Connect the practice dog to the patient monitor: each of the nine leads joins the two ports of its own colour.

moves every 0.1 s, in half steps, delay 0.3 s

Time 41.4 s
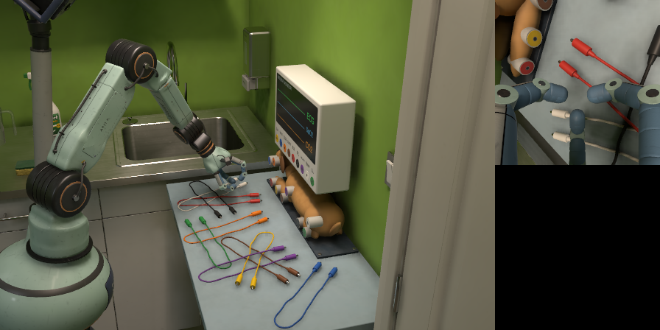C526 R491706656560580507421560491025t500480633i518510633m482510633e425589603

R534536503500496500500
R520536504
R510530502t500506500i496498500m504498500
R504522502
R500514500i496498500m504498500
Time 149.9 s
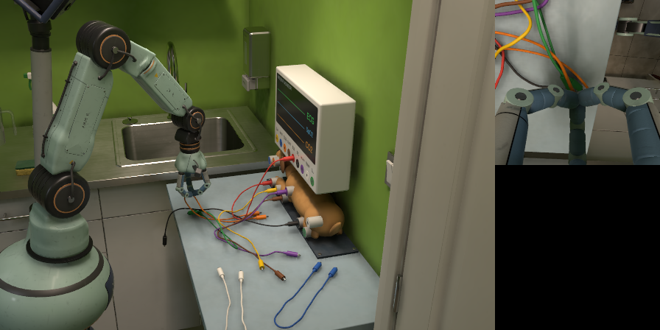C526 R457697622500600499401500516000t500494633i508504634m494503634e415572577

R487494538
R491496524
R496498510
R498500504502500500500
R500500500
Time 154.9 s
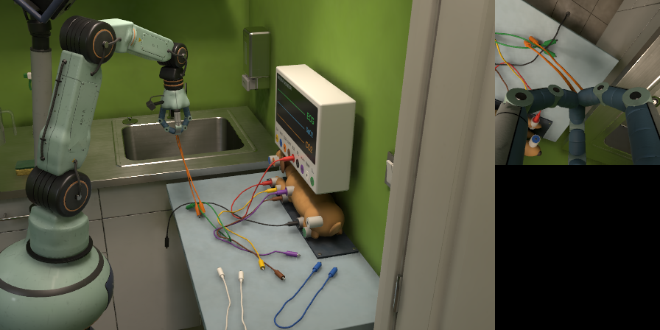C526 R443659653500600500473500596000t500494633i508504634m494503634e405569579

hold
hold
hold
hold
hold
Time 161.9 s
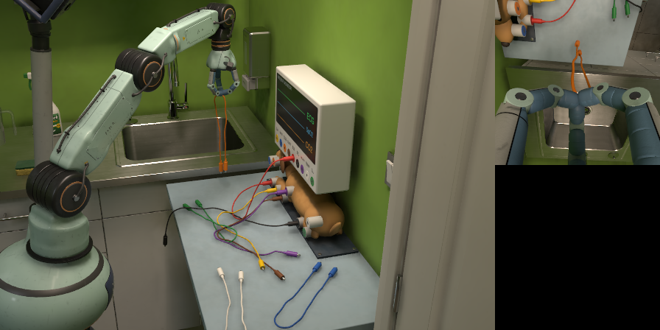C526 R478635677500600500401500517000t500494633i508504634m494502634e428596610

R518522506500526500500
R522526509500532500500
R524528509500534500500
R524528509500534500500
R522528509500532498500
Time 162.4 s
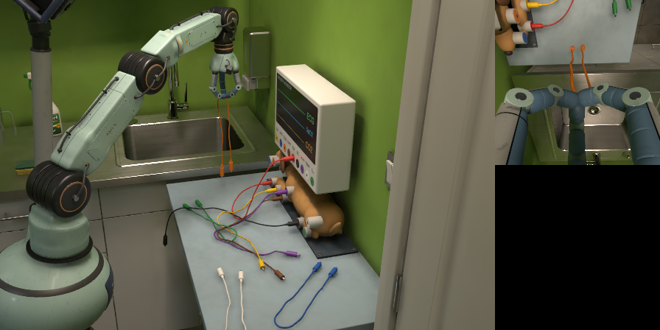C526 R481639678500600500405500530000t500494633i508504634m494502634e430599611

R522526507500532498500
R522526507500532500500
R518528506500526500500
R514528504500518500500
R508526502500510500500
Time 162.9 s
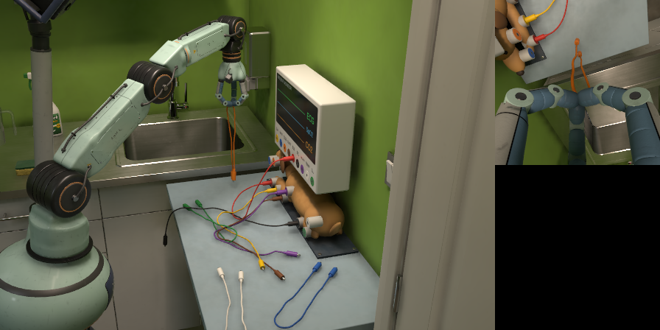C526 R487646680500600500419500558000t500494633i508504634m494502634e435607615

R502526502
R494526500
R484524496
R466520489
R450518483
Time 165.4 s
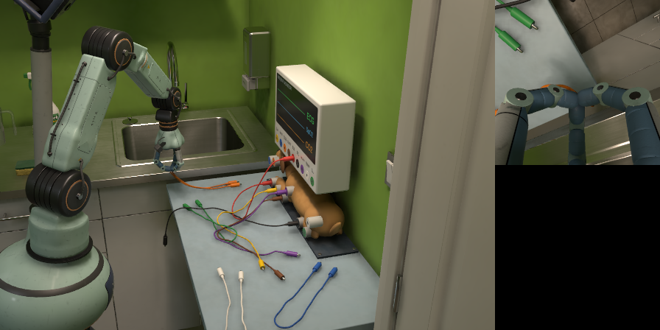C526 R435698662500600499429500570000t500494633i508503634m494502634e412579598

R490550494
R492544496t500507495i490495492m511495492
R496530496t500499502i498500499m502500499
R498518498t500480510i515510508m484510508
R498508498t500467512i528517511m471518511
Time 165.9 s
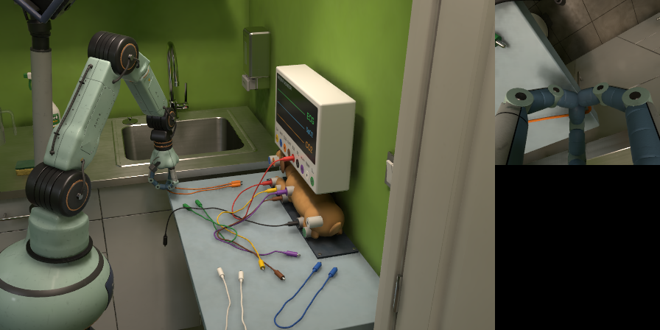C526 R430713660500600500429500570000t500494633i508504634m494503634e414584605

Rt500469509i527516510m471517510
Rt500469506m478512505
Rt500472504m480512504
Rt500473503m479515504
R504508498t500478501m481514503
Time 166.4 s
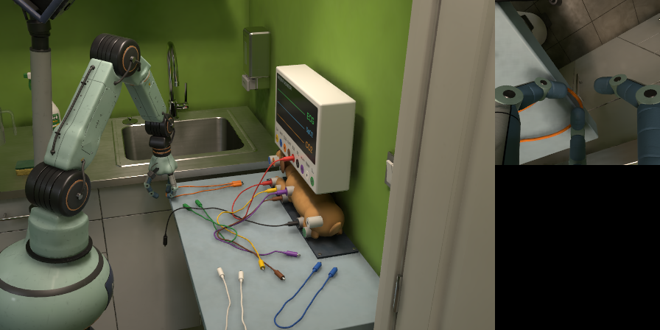C526 R429717659500600501429500570040t500476640i530517645m477512642e414586607

R504508498t500484501m484513503
R504506500m486511502
R504504502t500495501
R504502502t500499502
R504500502t500502502m493506502
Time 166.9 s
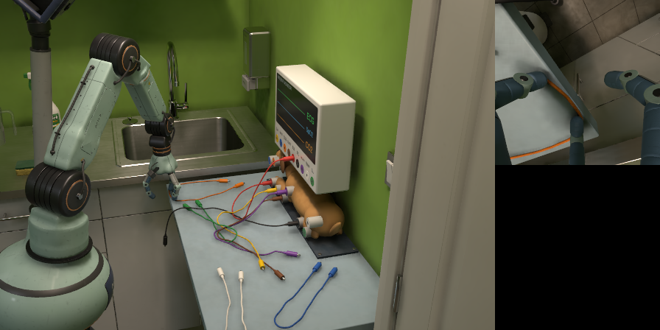C526 R430716659501600501429500570072t500453641i537521646m463521644e414585606

R504498502t500504502m496503501
R506494502t500509500i499499500m496502501
R508488502t500512498i494497499m507495500
R512476504t500514497i490494498m514490499
R516462504t500511497i489493497m517489498
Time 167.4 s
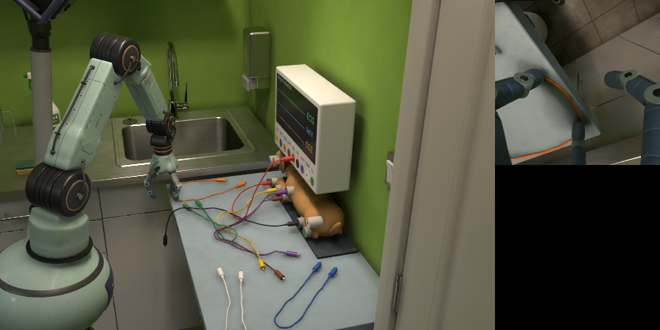C526 R431716659500600501429500570082t500451644i537521646m453529647e414585606

R520454504t500494503i506503501m504497500
R524450505m499501499
R524450507m497502500
R522454507
R516464504
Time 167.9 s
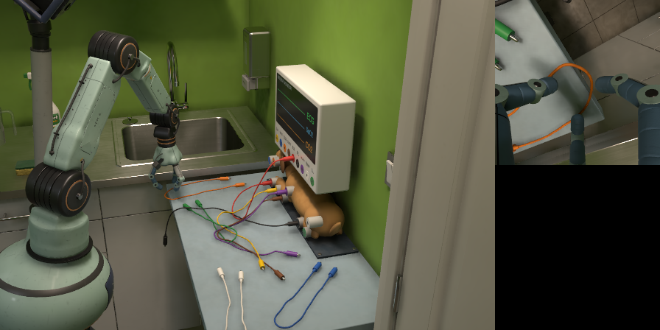C526 R434708660500600500429500570055t500466642i528516644m466520646e414582602

R510478502
R506488502
hold
hold
hold
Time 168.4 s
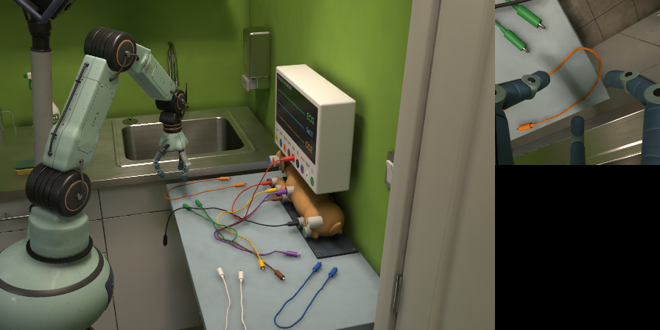C526 R439697662500600500429500570070t500457645i537521646m463521646e413580598

R514498504496492494500t500507495i490494487m510494487
R534494511494482488500t500511490
R558486517491470478500t500511489i491495490m509495490
R580482522487458470500t500509492i492495496m508495496
R591480526485452466500i491495499m506497499
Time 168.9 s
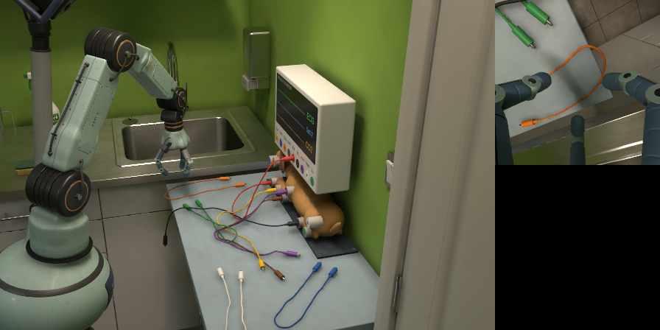C526 R442696662503600499426503567057t500461642i531518639m470518639e413580598

R597484528483450462500t500503499i495497500m505497500
R597496528483450460500t500504500i496498500m504497500
R591512526485452464500t500505500
R574540522489460470500t500504499i497498498m503498498
R550562515493472478500t500510495i487493492m512494492
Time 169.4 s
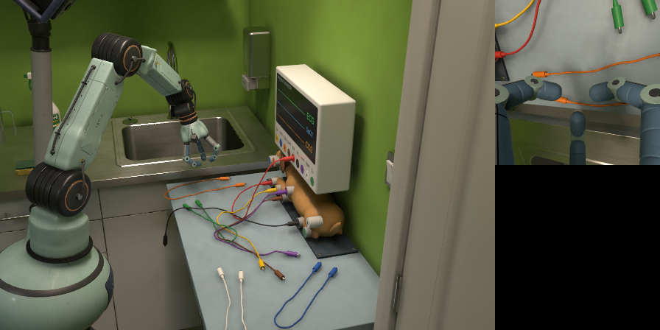C526 R466692669534594493411534530033t500473633i520511633m479512633e416585604

R524562509496486488500t500502499i496498498m504498498
R506550504t500508496i489494493m511494493
R500528500t500497503i507504504m494503504
R500510498500498500500
Rt500496503i508505505
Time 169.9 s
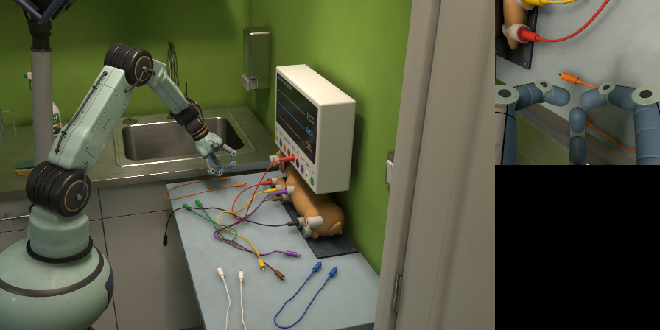C526 R481704673553585497415553503014t500482630i511507629m488507629e421594612

hold
R500500502
R508504504500502500500
R518508506500504500500
R530518511500506500500
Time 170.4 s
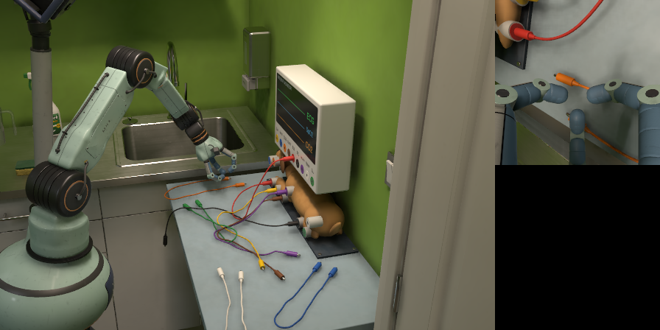C526 R481706673553585498415553503024t500480632i517510632m483510632e421595614

R534526513502506500500
R530534509
R520538504500502498500
R510538502
R502530502t500506500i496497500m504498500
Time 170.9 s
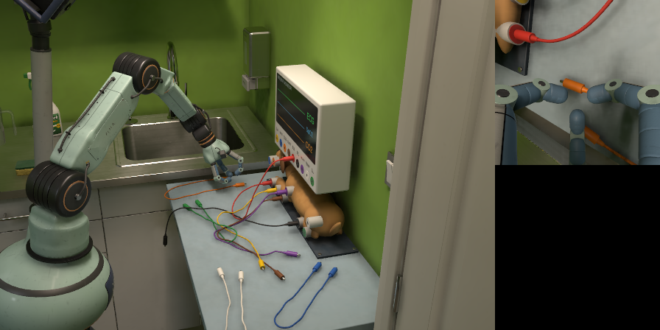C526 R487711676553585496415553507024t500480633i517510632m482510632e425600617

R500520500
R500512498t500505500i496497500
R498510498t500499500i500501500m504498500
R498510500500500502500i500501500
Rm504498501
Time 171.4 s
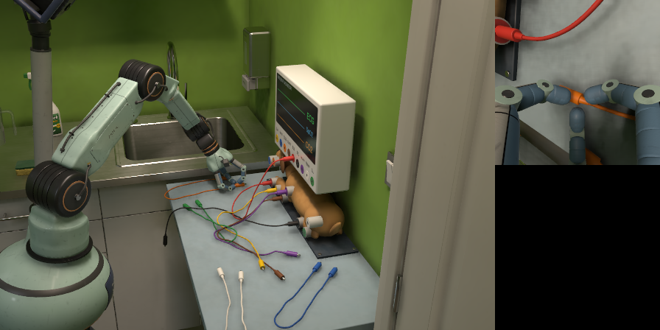C526 R489718676553584496416554507018t500483632i515508633m485508632e427606620

Rm504498500
Rm504498500
R498508500i499501500m501500500
R498506500t500502499i496500498m503499497
R498500498t500504498i494499497m505498496
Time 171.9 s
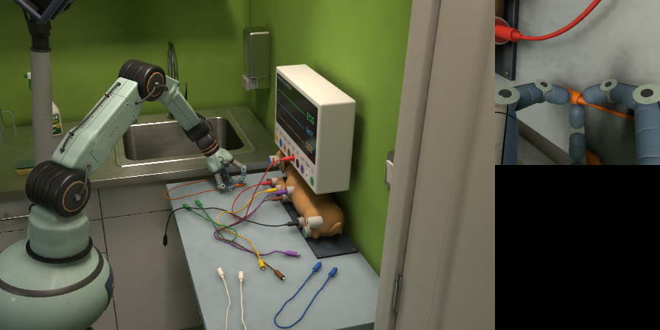C526 R489718676553585496416553507015t500482632i515507632m490505633e427607620

R500490498t500504499
R500478500t500502500i496499498m504498498
R500468500i498500500
R500464500t500501500
R500470500i497499499
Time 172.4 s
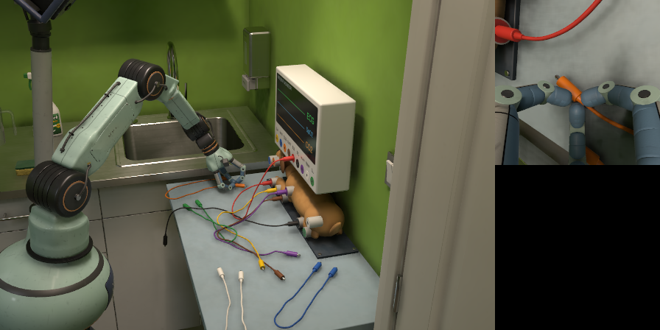C526 R489717676553585496415553507009t500485631i512506631m492504631e427606619

R500478500m503499499
Rt500501500
hold
R500500500i497499499
Rt500501500
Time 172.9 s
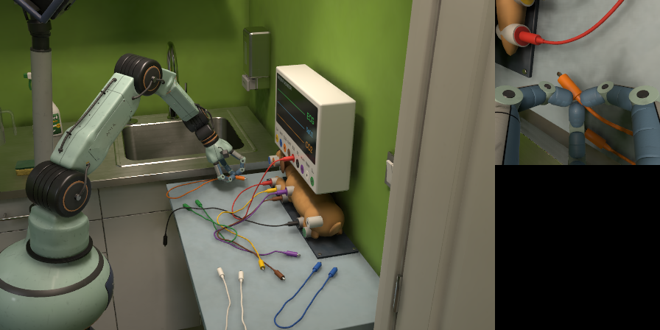C526 R489709676553585496415553507007t500486631i511506631m492504632e425602617

Rt500502500i496498498m505498497
Rt500505498i491496495m509495494
R500498500t500508495i488494491m513493490
R500496500i487494491
R500496500t500506497i487495491m514494490
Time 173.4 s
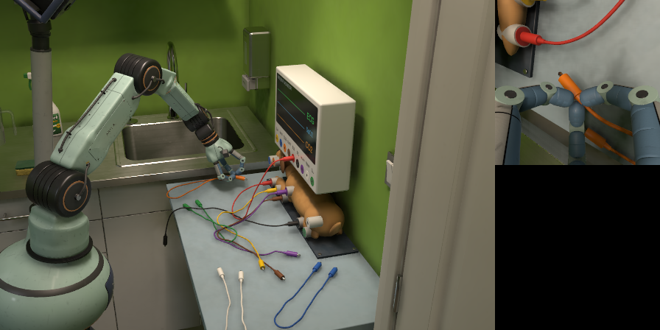C526 R489709676553585496415553507006t500487631i511505632m493503632e425601617

R500496500
R500496500
R500496500t500506497i486495491m515494489
Ri486494490
Rt500507496
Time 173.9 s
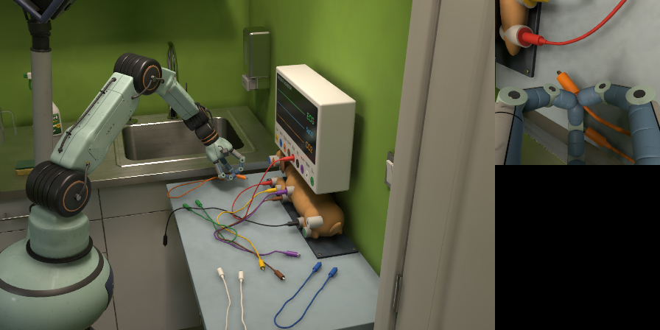C526 R489708676553585496415553507002t500490630i510503632m493502632e425601617

hold
Rm515493488
Ri485494489
R500498500
R500486500
R500472500
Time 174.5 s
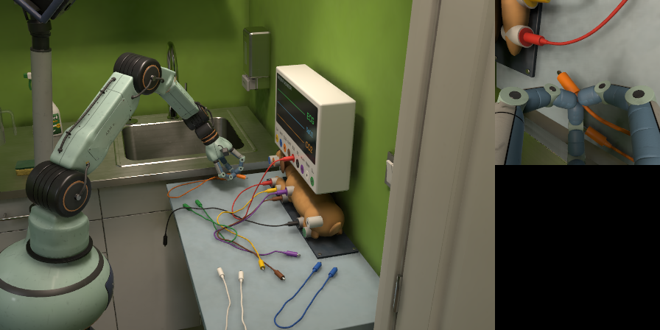C526 R489708676553585496415553507002t500491630i510503632m493502633e425601616

R502448496500498498500m516493487
R506426488500494494500
R515410472500484488500
R523408457500476482500t500508495
R529418443501470478500
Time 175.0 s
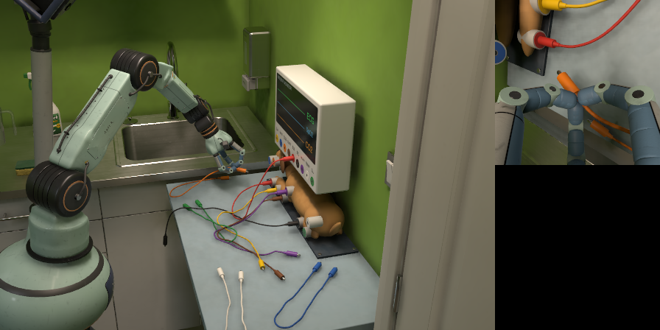C526 R489699675554584497416554506002t500491631i510503633m493502633e424597614

R531438439501468476500
R525476449500472480500
R517514466500478486500
R518542486500488492500
R524554501500496498500
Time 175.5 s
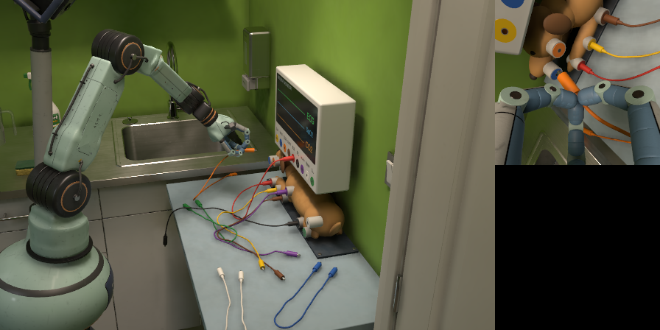C526 R497678663568573513429569487002t500491631i510503633m493502633e419581596

R532546507500498500500
R536530509
R530518507
R520510506
R510504502
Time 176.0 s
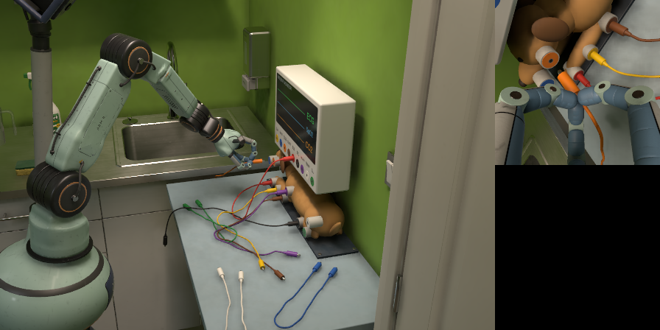C526 R503689661569570519433572481002t500491631i510503633m493502633e423583596

R504500500
hold
hold
hold
hold
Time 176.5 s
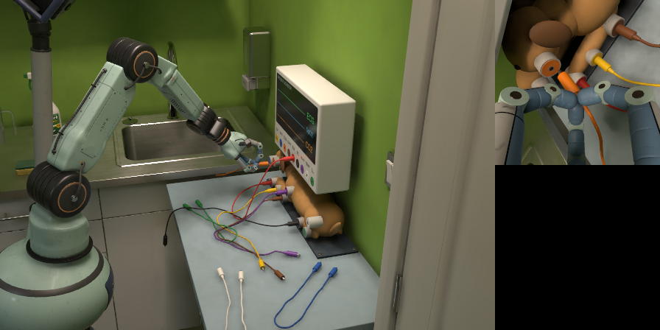C526 R507690662570569519433572481002t500491631i510503633m493502633e427587598

hold
hold
hold
hold
hold
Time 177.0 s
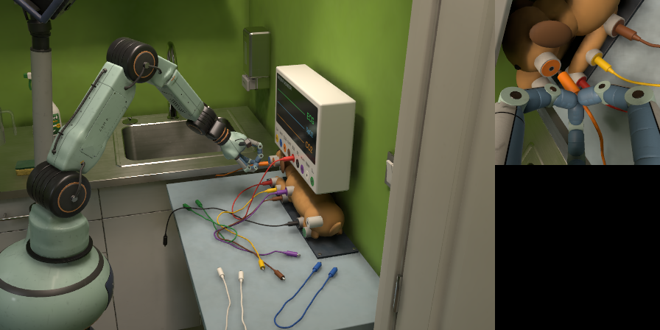C526 R507690662570569519433572481002t500491631i510503633m493502633e427587598

hold
R504498500500494502500
R506494500500488504500
R510494502500488504500
R512498504500490502500
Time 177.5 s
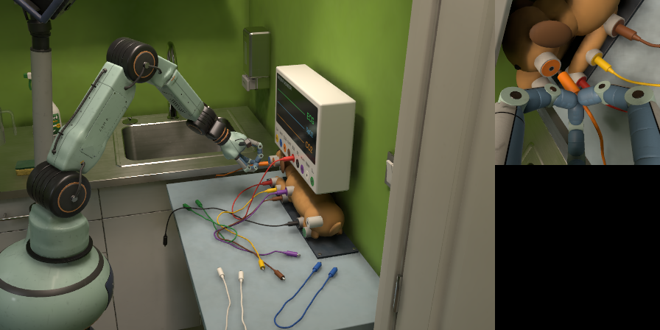C526 R507690662569570519433572481002t500491631i510503633m493502633e427587598

R512504506500494502500
R510504508
R510502504
R512500502
R520500504
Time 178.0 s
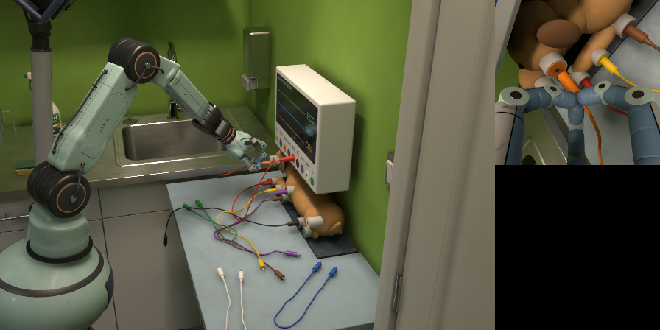C526 R510690663565571525433570475002t500491631i510503633m493502633e428587597

R526500505
R530500507
R532500507i485492488
R530500509t500505497
R530504509i485490489
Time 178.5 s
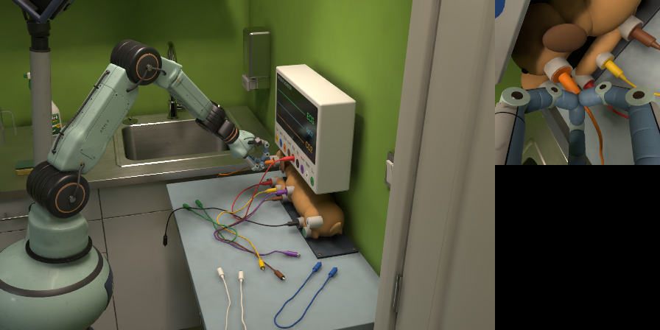C526 R513690664565572525433570475001t500493630i510505633m493504633e430588597

R522504507
R512506504
R504506502
R498504500
R500504500
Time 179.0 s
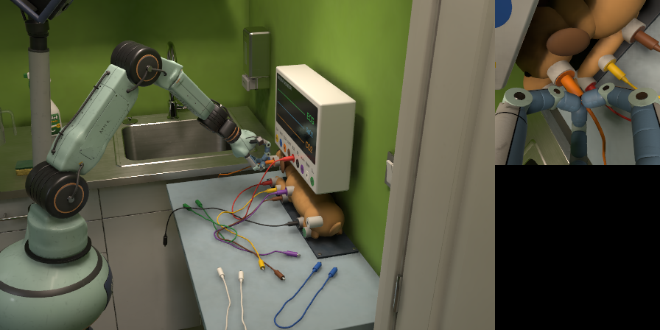C526 R514690664565572525433570475002t500495629i510508632m493506633e430589597

R502502500
hold
hold
hold
hold
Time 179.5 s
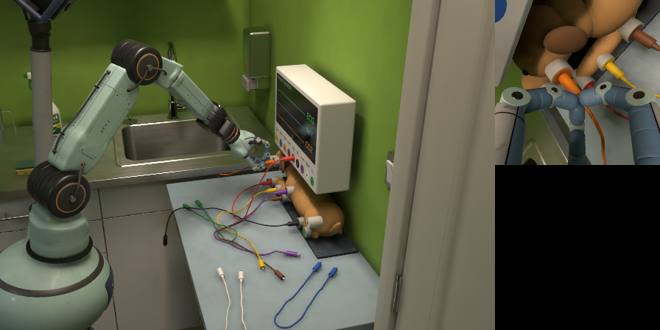C526 R513690664565571525433570475001t500493630i510505633m493503633e430588597

hold
hold
hold
hold
hold
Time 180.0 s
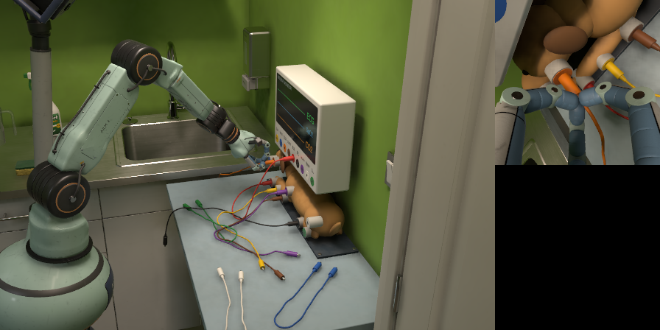C526 R513690664565571525433570475001t500493630i510505633m493503634e430588597

hold
hold
hold
hold
hold
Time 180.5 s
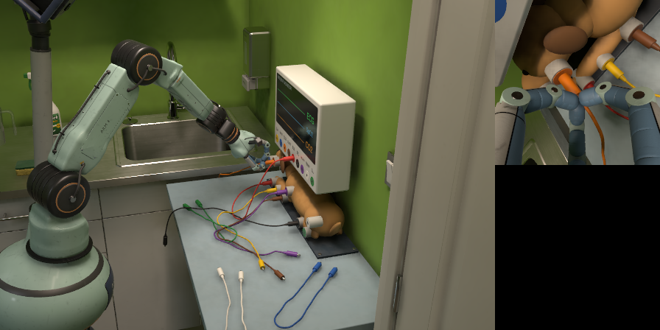C526 R513690664565571525433570475001t500493630i510505633m493503634e430588597

hold
hold
hold
hold
hold
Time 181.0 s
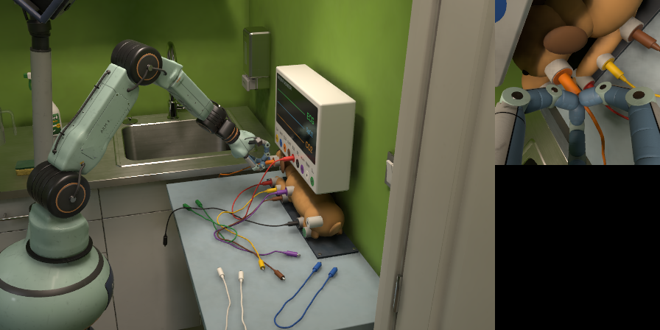C526 R513690664565571525433570475001t500493630i510505633m493503634e430588597

hold
hold
hold
hold
hold
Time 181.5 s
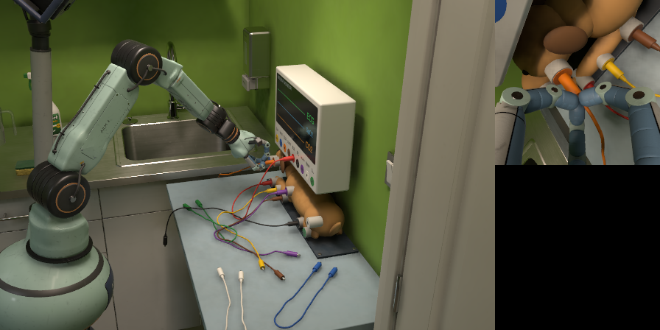C526 R513690664565571525433570475001t500493630i510505633m493503634e430588597

hold
hold
hold
hold
hold
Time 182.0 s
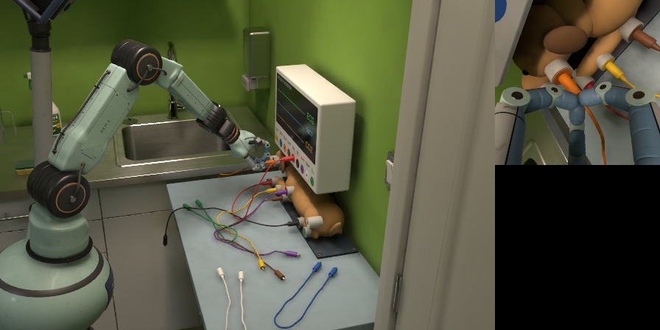C526 R513690664565571525433570475001t500493630i510505633m493503634e430588597

hold
hold
hold
hold
hold
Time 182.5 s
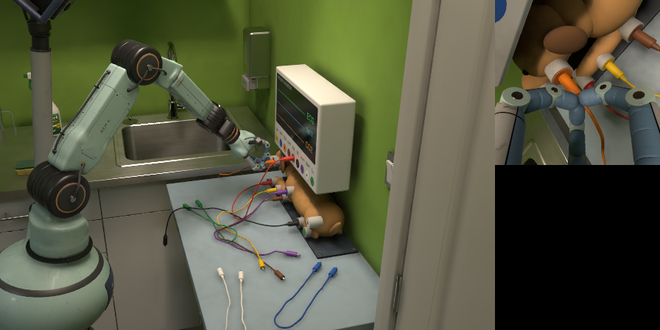C526 R513690664565571525433570475001t500493630i510505633m493503634e430588597

hold
hold
hold
hold
hold
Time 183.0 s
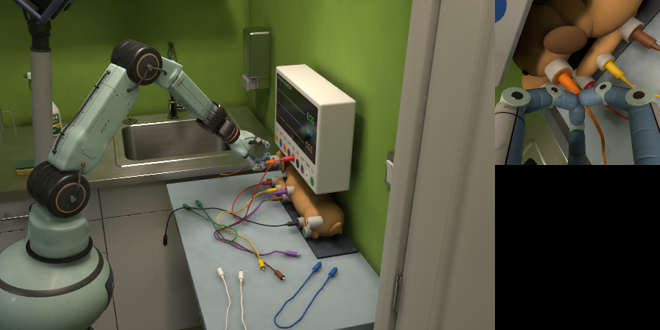C526 R513690664565571525433570475001t500493630i510505633m493503634e430588597

hold
hold
hold
hold
hold
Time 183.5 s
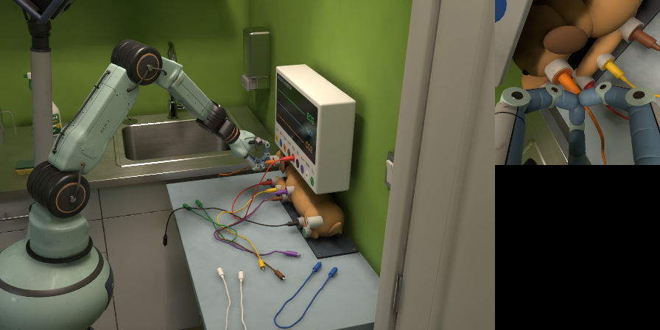C526 R513690664565571525433570475001t500493630i510505633m493503634e430588597

hold
hold
hold
hold
hold
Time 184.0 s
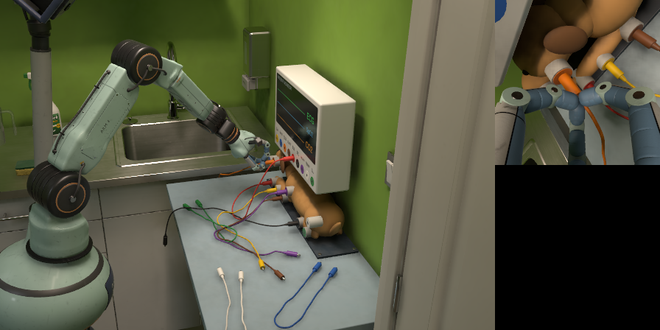C526 R513690664565571525433570475001t500493630i510505633m493503634e430588597

hold
hold
hold
hold
hold
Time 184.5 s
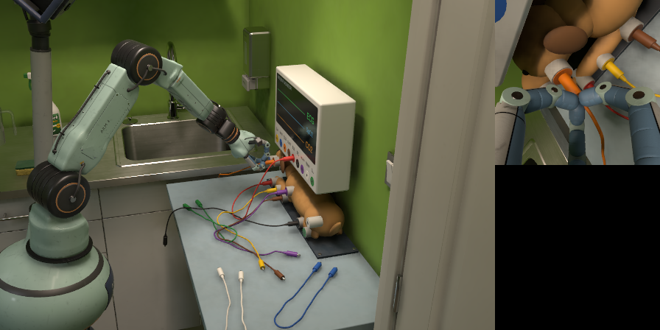C526 R513690664565571525433570475001t500493630i510505633m493503634e430588597

R502502500
R500502500t500502498i489494492m511494491
R498502500t500494501i499500497m499501496
R496502500t500488503i507505499m491507499
R492500498t500488503i509507500m489508500
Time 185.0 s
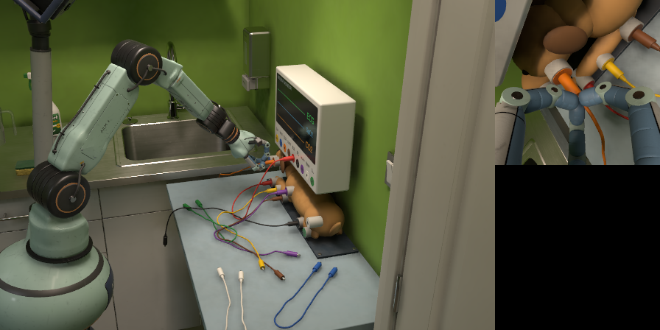C526 R513690664565571525433570475001t500492630i510505633m493503634e430588597

R488496496t500491502m490507501
R482486496m495503501
R472474493t500499500i501500500
R466454491498500500500
R466438491498502500500t500501500
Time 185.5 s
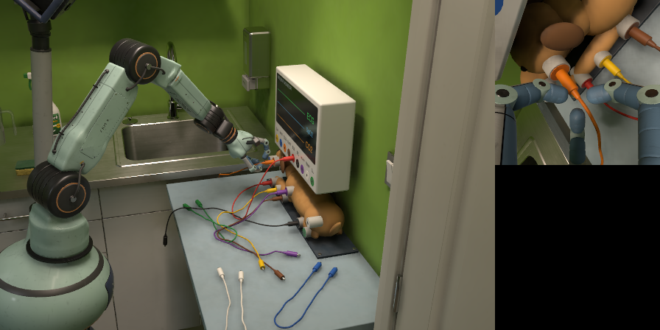C526 R511689663565571525433570475025t500479633i518510632m483510632e429587597

R472434497502508504500
R480446508506518508500
R481476522508532516500
R479506532509544522500
R475524537513552524500
